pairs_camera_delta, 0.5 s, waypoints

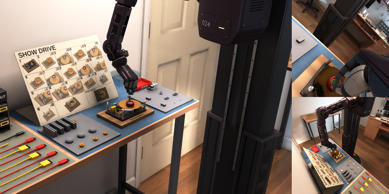R -65 -23 1635, -5 90 43, 77 31 -56, 3, tips 13 28 104, 13 48 106, 6 38 53, -9 36 47, -18 35 43. Base. Camera 754, 6 -91 -41

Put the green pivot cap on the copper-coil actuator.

position x=-25 y=+46 z=-69 rotation rx=-1.8 ry=+26.7 rz=+12.5 grip=-3 thumb thumb_x=+1 thumb_y=+10 thumb_z=-3 index index_x=+1 index_y=-9 index_z=-3 middle middle_x=+0 middle_y=-1 middle_z=+0 ring ring_x=+0 ring_y=+0 ring_z=+0 little little_x=+1 little_y=-1 little_z=+1 | base forward=+0 left=+0 turn_left=+0.0
